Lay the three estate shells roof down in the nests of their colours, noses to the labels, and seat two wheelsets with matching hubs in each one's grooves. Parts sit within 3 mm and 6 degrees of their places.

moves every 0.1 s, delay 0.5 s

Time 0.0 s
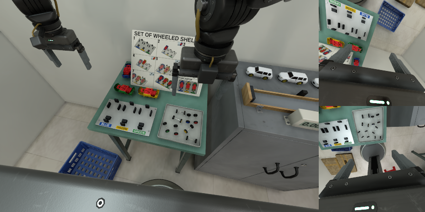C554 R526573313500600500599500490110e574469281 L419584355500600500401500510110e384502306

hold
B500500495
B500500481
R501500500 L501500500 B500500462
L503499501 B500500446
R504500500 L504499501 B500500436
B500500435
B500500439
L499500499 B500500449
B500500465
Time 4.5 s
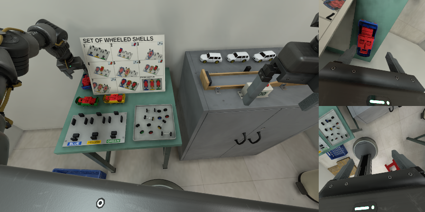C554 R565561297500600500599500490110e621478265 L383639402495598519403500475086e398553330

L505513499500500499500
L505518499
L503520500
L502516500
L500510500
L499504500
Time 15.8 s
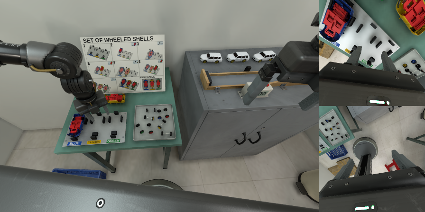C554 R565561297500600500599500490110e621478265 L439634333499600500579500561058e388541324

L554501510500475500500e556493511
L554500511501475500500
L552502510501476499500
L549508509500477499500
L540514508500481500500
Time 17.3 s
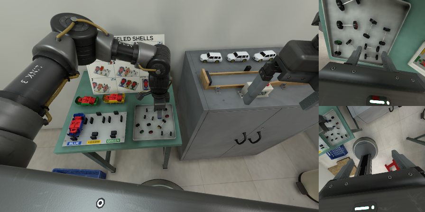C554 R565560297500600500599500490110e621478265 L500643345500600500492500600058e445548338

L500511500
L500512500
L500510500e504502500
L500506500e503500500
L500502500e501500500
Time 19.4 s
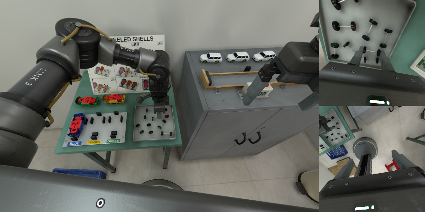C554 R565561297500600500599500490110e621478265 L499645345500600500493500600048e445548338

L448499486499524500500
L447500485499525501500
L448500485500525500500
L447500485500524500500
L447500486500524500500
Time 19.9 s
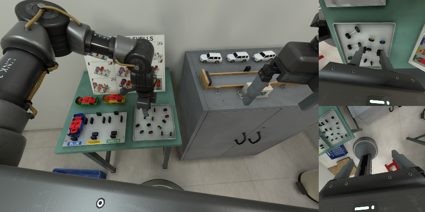C554 R565561297500600500599500490110e621479265 L481635340500600501525499597048e424540337

L448500486500525501500e450497477
L448500485500525501500e451498473
L449500485499524500500e450498468
L448500485499524500500
L447500486500525500500
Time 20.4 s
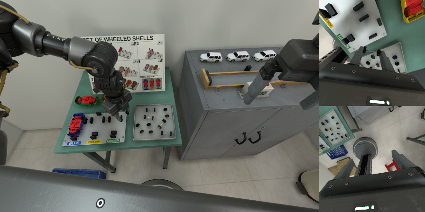C554 R565560297500600500599500490110e621478265 L454634332501600500564499577048e397538328

L448501486500525501500
L451501486500523501500
L459502488500519500500
L467503491500514500500
L477504494500508501500
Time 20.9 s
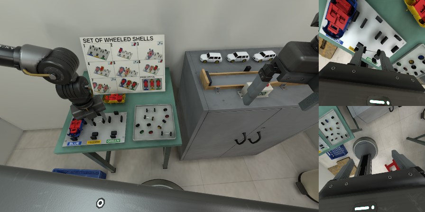C554 R565561297500600500599500490110e621478265 L427635324501600500591499542048e371539310

L486504497
L494503499
L499501500500500500500
hold
hold
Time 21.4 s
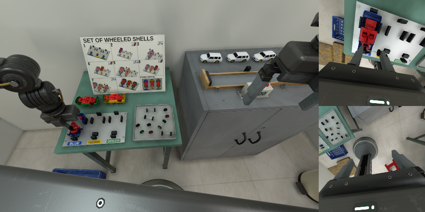C554 R565561297500600500599500490110e621478265 L406636317500600500599500510048e356543291

L500504500
L500509500
L500511500
L500510500
L500507500
L500504500
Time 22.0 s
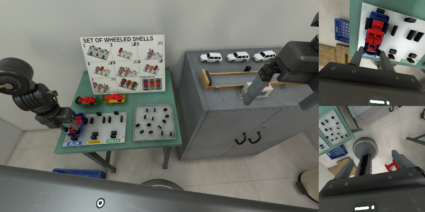C554 R565561297500600500599500490110e621478265 L403637317500600500600500509048e355544290

hold
hold
hold
L500500500500500500510
hold
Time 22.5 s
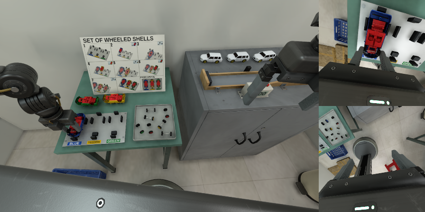C554 R565561297500600500599500490110e621478265 L403642317500600500600500509048e356546291

hold
hold
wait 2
L500493500
L502487500e501491500
L511483503
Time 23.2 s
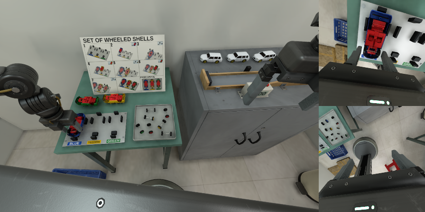C554 R565561297500600500599500490110e621478265 L403642317500600500600500509058e356546291

L522484508
L536488514
L546494519
L552498520
L553499520
L552499519e549493541
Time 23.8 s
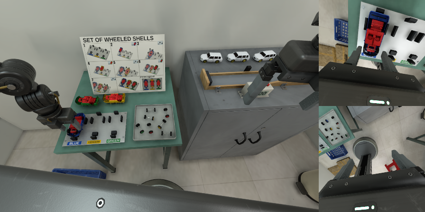C554 R565560297500600500599500490110e621478265 L406636318500600500600500509058e358541294

L551499519e550494536
L552500519e551497532
L552501520e549500527
L552500520e549500523
L551500520e550500520
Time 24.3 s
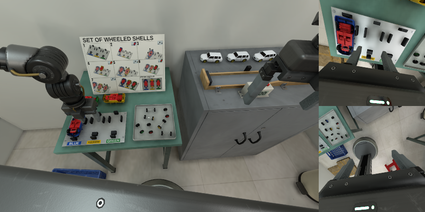C554 R565560297500600500599500490110e620478265 L430634328500600500600500509058e380537318

L552499520
L552500520501501500500
L552503519
L549507518
L540513515
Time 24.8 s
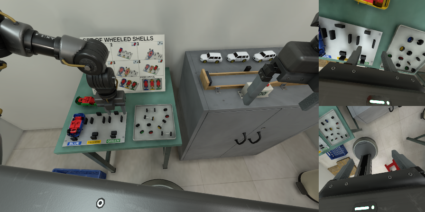C554 R565561297500600500599500490110e620478265 L457635338500600499600500509058e406537332

L530518512
L517518507
L507514503
L501507501
hold
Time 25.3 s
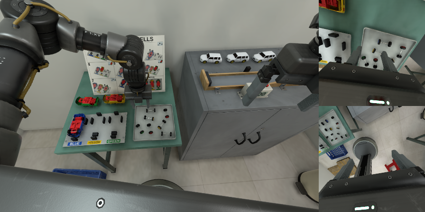C554 R565561297500600500599500490110e620479266 L483637349499600500600501508058e432541338

hold
hold
L500504500
L499508500
L499511499500500499500
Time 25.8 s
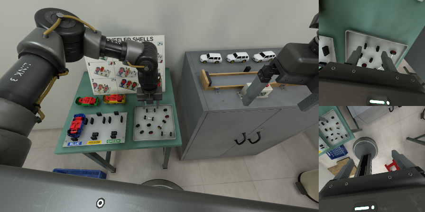C554 R565561297500600500599500490110e621479266 L489644352500600500600500508058e437546339

L499511500
L500509500
L501506500
L501503500
L500501500
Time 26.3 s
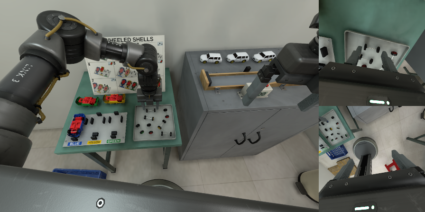C554 R565561297500600500599500490110e621479266 L489647351500600500600500508058e437548339

hold
L499499500500500500487
hold
hold
hold
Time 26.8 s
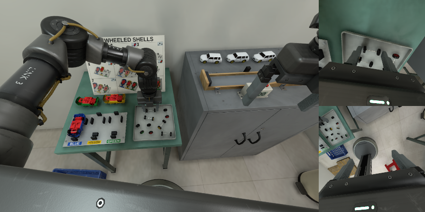C554 R565561297500600500599500490110e621479266 L489650351501600500600499508058e437550339

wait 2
L500494500
L500486499e499486500
L495474499
L488468497
L473470495
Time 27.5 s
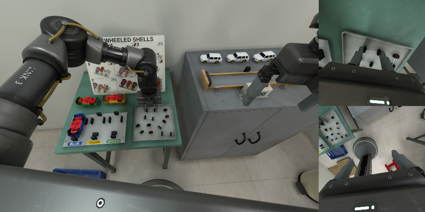C554 R565561297500600500599500490110e621479266 L489649351501600500600499508048e437550339

L459478492
L449488491
L447494491
L446499490
L446500490e452497484
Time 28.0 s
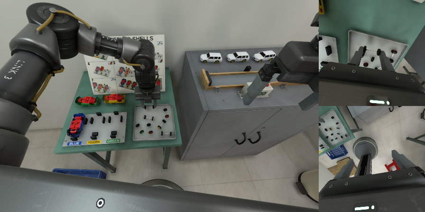C554 R565561297500600500599500490110e620478265 L486638351501600501600499508048e430540338

L446500489499499501500e451496481
L446500490e452497478
L447500490
L447500490
L446500490
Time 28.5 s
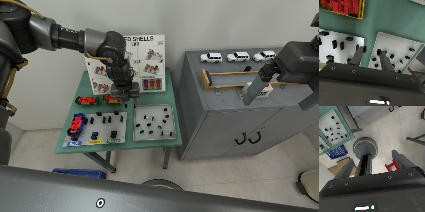C554 R565561297500600500599500490110e621478265 L460633345501600500600499508048e404537331

L446500489
L447501490e458502464
L449502490e463503464
L455504492e471505469
L464506493e478506475
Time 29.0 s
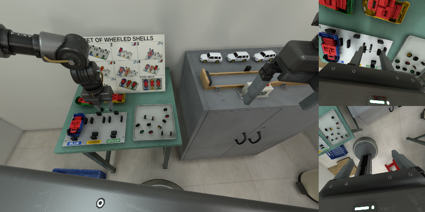C554 R565560297500600500599500490110e621478265 L432633340500600500600500509048e380536317

L477508496
L488508498
L496505500
hold
L500500500
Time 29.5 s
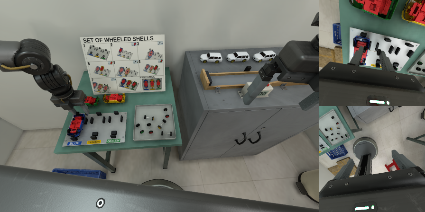C554 R565561297500600500599500490110e621478265 L407634335500600500600500509048e363539300

hold
hold
L500504500501501500500
L500509500
L500511499e499510500
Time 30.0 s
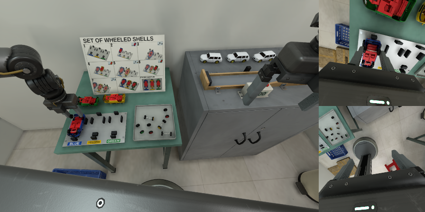C554 R565561297500600500599500490110e621478265 L402637334500600500600500509048e361541298

L500510499e499511500
L500507500e498508499
L500504500
hold
hold
hold
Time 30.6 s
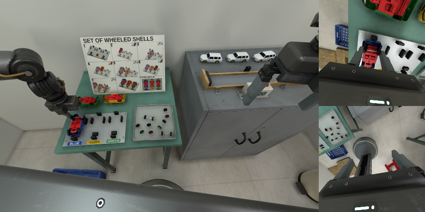C554 R565561297500600500599500490110e621478265 L402641333500600500600500508048e361544298

hold
L500500500500500500510
hold
hold
hold
hold
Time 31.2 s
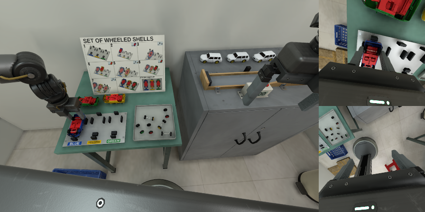C554 R565561297500600500599500490110e621478265 L402642333500600501600500508048e361545298

hold
L500493500
L501487501500502500500
L507484506500508500500
L514485512500516500508
L521489520500525500500
L526493524500531500500
L527497526500534500500e527491528
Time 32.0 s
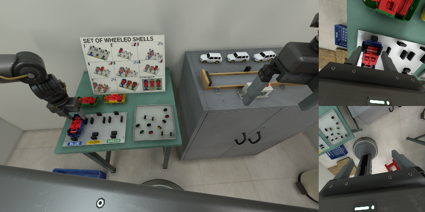C554 R565561297500600500599500490110e621478265 L401641333500600501600500508058e360544298

L527498526500534500500
L527499525500534500500
L528499525500534500500
L527500525500533500500
L527501526500533500500
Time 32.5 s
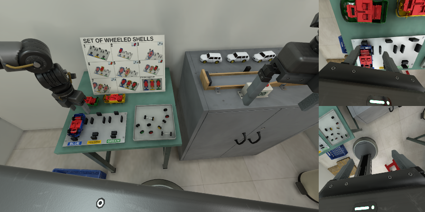C554 R565561297500600500599500490110e621479265 L411635342500600501595500469066e369540308

L527502526500534500500
L527503525500534500500e535495520
L524505522500530500500
L520507519501526500500
L513510512501517500500
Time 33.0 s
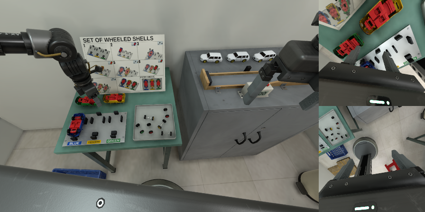C554 R565560297500600500599500490110e621478265 L424634356500600500560500420066e385537321

L506509507500509500500
L502506502
hold
hold
hold
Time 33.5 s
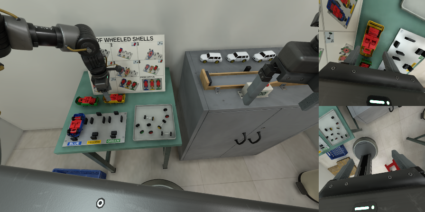C554 R565561297500600500599500490110e620478265 L436637367500600500511500401066e399538330

hold
L499507500
L499514500501499499500
L499519500
L499519500
L500515500
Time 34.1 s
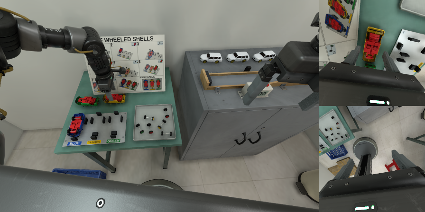C554 R565561297500600500599500490110e621478265 L438639368500600500507500400066e401539330

L500510499
L500504500
hold
hold
L500500500500500500480
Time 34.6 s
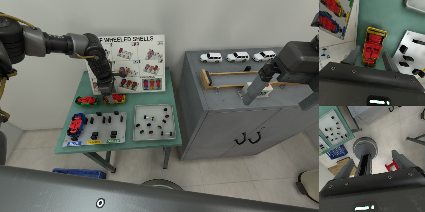C554 R565561297500600500599500490110e621478265 L437647368501600500508500400066e401544331

hold
hold
hold
hold
hold
hold
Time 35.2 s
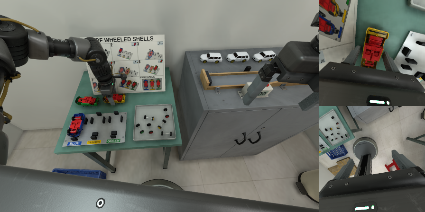C554 R565561297500600500599500490110e621478265 L437649369501600501508500400063e401545331

hold
L500492499
L500484499500499500500
L500473498500494500500
L498468493500487500500
L495470484500478500500
L492478476500470500500
L489486470499466500500
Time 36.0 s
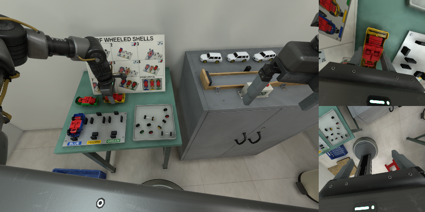C554 R565561297500600500599500490110e621478265 L437646368501600501508501400050e401543331

L488492467499465500500e476497486
L489496466500465500500e475499485
L489498466500465500500e477501485
L488500465500465500500e478503485
L488501465499465500500
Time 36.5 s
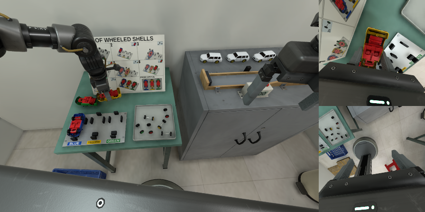C554 R565561297500600500599500490110e621478265 L434633359500600501548501412050e391537325

L488503465499465500500
L489505467500465500500
L491507471500468500500
L492510475500473500500
L495512483499482500500
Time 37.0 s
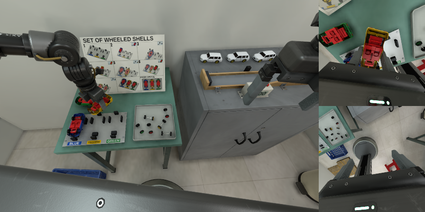C554 R565561297500600500599500490110e621478265 L429632341500600501590500457050e379538317

L497511492500490500500
L499506498
hold
hold
hold
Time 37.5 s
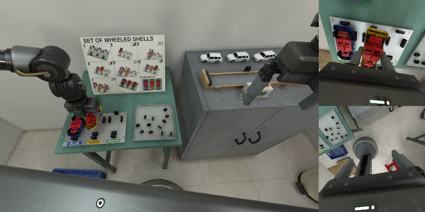C554 R565561297500600500599500490110e621478265 L424637327500600501600500506050e372543311

hold
L500505500
L500510500499500500500
L501513500e502506503
L501514500e502505503
L500513500
L500510500
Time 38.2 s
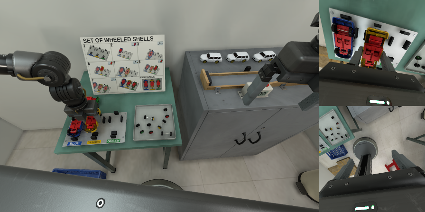C554 R565561297500600500599500490110e621478265 L424639327500600501600500510050e372544311

L500507499
L500504499
hold
L500500500
hold
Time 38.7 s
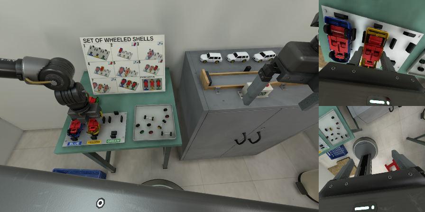C554 R565561297500600500599500490110e621478265 L424645327500600500600500510050e373548313

hold
L500500500500500500510
L500500500500500500508
hold
hold
hold
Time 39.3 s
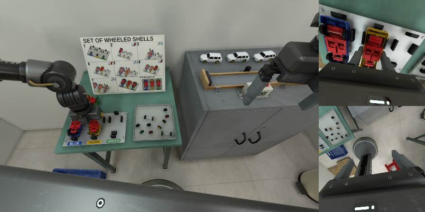C554 R565561297500600500599500490110e621478265 L424647327500600500600500510050e373548313

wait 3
L500493500
L501485500
L507476500500498500500
L516473500500495500500
L533477501500490500500
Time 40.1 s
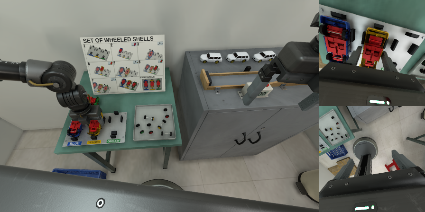C554 R565561297500600500599500490110e621478265 L424647327500600500600500510058e373548313

L547485502500485500500e541487530
L555494502499483500500e551492534
L557498502499482500500e555497532
L557499502500482500500e557499528
L556500501500482500500e556499524
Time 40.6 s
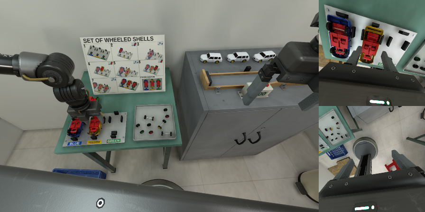C554 R565561297500600500599500490110e621478265 L429637327500600501599500515058e378542316

L557500501500482500500
L558500502500482500500
L557501502500482500500
L556500502500482499500
L555502501501482499500e555502503
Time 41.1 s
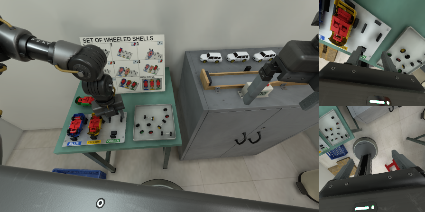C554 R565560297500600500599500490110e620478265 L457634328500600500590500544058e405539332

L552507501501483500500e556496500
L544513501500485500500e548501498
L533518502500489499500
L518518501500493499500
L506514501
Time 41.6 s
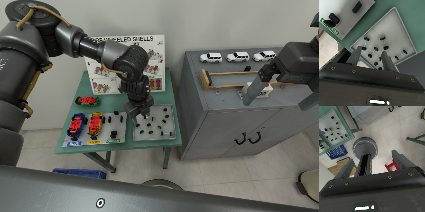C554 R565561297500600500599500490110e620478265 L486635330500600500571500570058e435542338

L500507500
hold
hold
hold
L500504501
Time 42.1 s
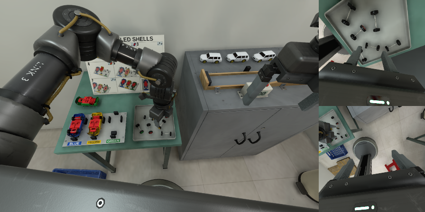C554 R565561297500600500599500490110e620478265 L504642331500600500555500584058e450546338

L500508501
L500511500
L500511500
L500510499
L500506500
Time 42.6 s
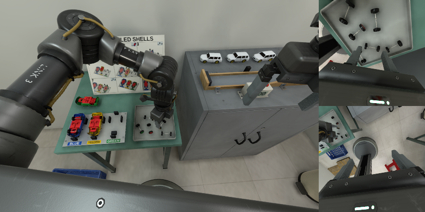C554 R565561297500600500599500490110e620478265 L504644331500600500555500583058e450547338

L500502500
hold
L500500500501500500487
L500500500
hold
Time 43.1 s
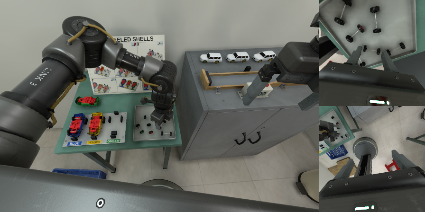C554 R565561297500600500599500490110e620478265 L504649331500600500555500583058e451551338

hold
hold
hold
L500493500
L499485500
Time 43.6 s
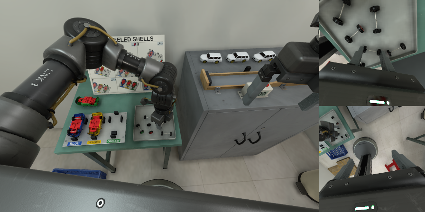C554 R565561297500600500599500490110e621478265 L504649331500600501555499583048e451551338

L495474499500503500500
L487468498500507500500
L471470496500511500500e471472501
L457479494499515500500e461477500
L448488493499517500500
L445495493499518500500
L444499492500518501500
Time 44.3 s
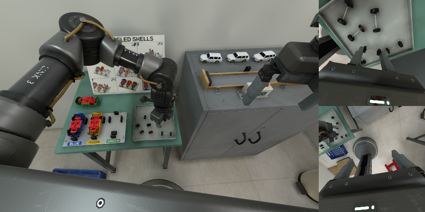C554 R565561297500600500599500490110e620478265 L503641331500600501557499582048e448544338

L445500492500518501500
L445500492500518500500
L445500492500517500500e444497484
L443500492500517501500
L444500492499518501500
